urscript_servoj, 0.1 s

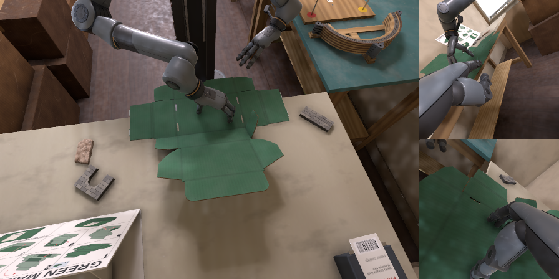R joints 32 38 -49 101 63 -57 -25, 522 -28 818, 1 0 -100, 25 97 1, 92, tips 17 -8 123, 29 101 125, 6 101 124, -18 102 121. L joints -47 50 -10 140 67 -35 -52, 278 191 797, 17 -20 -97, -52 81 -26, 50, tips 35 -81 93, 33 -142 98, 6 -153 102, -21 -140 102. Torso joints 678. Base. Camera 986 -140 1520, -45 9 -89, 19 98 1
servoj([0.5639, 0.6564, -0.8639, 1.7712, 1.0972, -1.0020, -0.4321]) # right
rq_move(10) # right
set_thumb([0.017, -0.008, 0.123]) # right
set_index([0.029, 0.101, 0.125]) # right
set_middle([0.006, 0.101, 0.124]) # right
set_ring([-0.018, 0.102, 0.121]) # right
servoj([-0.8177, 0.8743, -0.1778, 2.4457, 1.1626, -0.6116, -0.9018]) # left
rq_move(123) # left
set_thumb([0.035, -0.081, 0.093]) # left
set_index([0.033, -0.142, 0.098]) # left
set_middle([0.006, -0.153, 0.102]) # left
set_ring([-0.021, -0.140, 0.102]) # left
set_torso([0.678])
set_base([0.000, 0.000, 0.0000])

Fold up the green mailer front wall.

servoj([0.5652, 0.6482, -0.8737, 1.7522, 1.0929, -1.0026, -0.4332]) # right
rq_move(9) # right
set_index([0.029, 0.102, 0.124]) # right
set_middle([0.006, 0.102, 0.124]) # right
servoj([-0.8751, 0.7500, -0.3142, 2.4025, 1.0418, -0.4896, -0.9473]) # left
set_index([0.033, -0.143, 0.096]) # left
set_middle([0.006, -0.156, 0.099]) # left
set_ring([-0.021, -0.143, 0.098]) # left
set_base([0.000, 0.000, 0.0001])
